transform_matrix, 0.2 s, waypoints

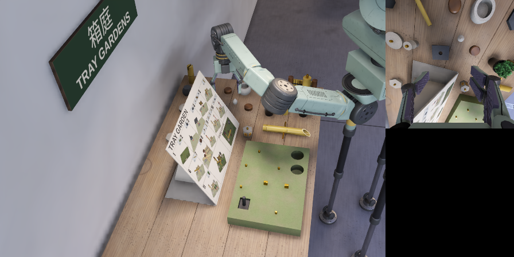R 613 -318 985, 3 15 -99, -95 30 1, 88. Base. Camera 1095 949 2091, -18 -70 -69, -94 33 -10
matrix: -0.303 -0.952 0.033 0.613 -0.941 0.305 0.145 -0.318 -0.149 0.013 -0.989 0.985; gripper: 0.088
base: 0.000 0.000 0.000

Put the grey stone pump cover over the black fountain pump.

matrix: -0.342 -0.938 0.052 0.633 -0.928 0.346 0.141 -0.342 -0.150 0.000 -0.989 0.941
